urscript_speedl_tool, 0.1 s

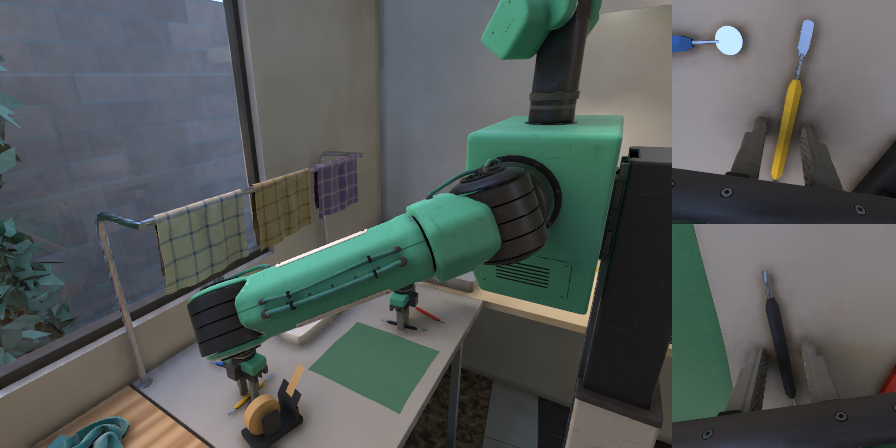R 177 716 1015, 1 100 0, 49 -1 87, 32. L -259 718 749, 0 100 0, 84 1 -54, 30. Base. Camera 730, -2 34 94, 100 5 0

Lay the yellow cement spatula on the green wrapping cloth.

speedl(in_tool([0.000, 0.000, 0.000, 0.00, 0.00, 0.00]), a=5) # right
rq_move(181) # right
speedl(in_tool([0.000, 0.000, 0.000, 0.00, 0.00, 0.00]), a=5) # left
rq_move(185) # left
set_base([0.000, 0.000, 0.00])
